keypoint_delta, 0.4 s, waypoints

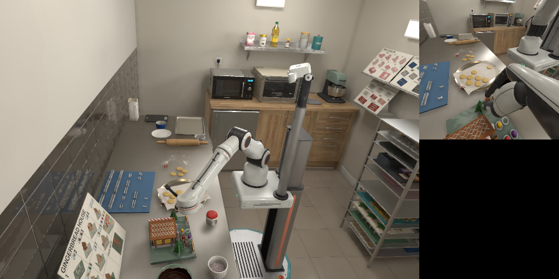R -97 972 1095, -45 84 30, 55 0 83, 1, tips 20 50 177, 23 81 178, 9 64 89, -15 61 80, -31 59 72. Base. Camera 1100, 3 46 89, 100 -6 0

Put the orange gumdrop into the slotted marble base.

R551561452507500510504500501t499507498i501492498m500500500r500501500l501499501 B500500500
